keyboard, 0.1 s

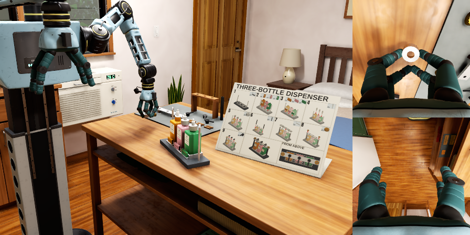R -274 165 777, 0 100 0, 74 0 67, 112, tips 19 -66 131, 19 66 131, -19 66 131, -19 -66 131. L -136 488 1556, 0 100 0, 62 -1 79, 24, tips 18 19 130, 19 -21 131, -19 -5 126, -19 6 126. Base. Camera 548, 0 31 95, 100 -1 0

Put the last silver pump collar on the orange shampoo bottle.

R> a1 r1 w2 L> a1 w2 x15 B 11 -6 0.0
